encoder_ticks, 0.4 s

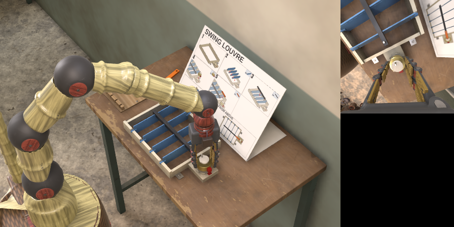R joints 13 2 32 94 0 52 93, 540 -118 61, 0 -1 -100, 96 -28 0, 48. Torso joints 60. Base. Camera -43 -1093 1551, 29 61 -74, 88 -47 -4
2195,2068,2409,3115,2043,2645,3110,48,60,0,0,2048

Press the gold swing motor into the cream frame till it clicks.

2194,2073,2416,3116,2043,2630,3111,37,59,0,0,2048
